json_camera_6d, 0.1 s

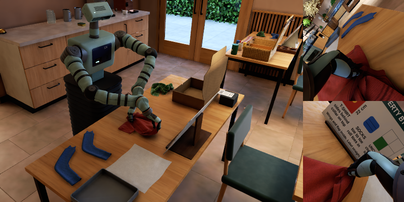R 27 174 1500, -2 87 50, 91 22 -34, 0, tips 11 34 105, 19 42 105, 3 43 106. L -138 127 1655, -2 86 50, 27 -48 83, 0, tips 12 -30 105, 18 -42 105, 3 -41 107. Base. Camera 968, 2 -87 -50
{"right": {"position": [0.027, 0.174, 1.500], "rotation": [0.408, -0.446, 0.796, 0.913, 0.221, -0.344], "gripper": 0.000, "thumb": [0.011, 0.034, 0.105], "index": [0.019, 0.042, 0.105], "middle": [0.003, 0.043, 0.106]}, "left": {"position": [-0.138, 0.127, 1.655], "rotation": [-0.962, -0.157, 0.224, 0.273, -0.478, 0.835], "gripper": 0.000, "thumb": [0.012, -0.030, 0.105], "index": [0.018, -0.042, 0.105], "middle": [0.003, -0.041, 0.107]}, "base": [0.000, 0.000, 0.000]}

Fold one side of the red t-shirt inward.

{"right": {"position": [0.027, 0.174, 1.500], "rotation": [0.408, -0.445, 0.797, 0.912, 0.221, -0.344], "gripper": 0.000, "thumb": [0.018, 0.073, 0.083], "index": [0.014, 0.016, 0.091], "middle": [0.004, 0.030, 0.098]}, "left": {"position": [-0.137, 0.122, 1.653], "rotation": [-0.962, -0.157, 0.224, 0.273, -0.478, 0.835], "gripper": 0.000, "thumb": [0.018, -0.069, 0.084], "index": [0.015, -0.019, 0.093], "middle": [0.005, -0.026, 0.097]}, "base": [0.000, 0.000, 0.000]}
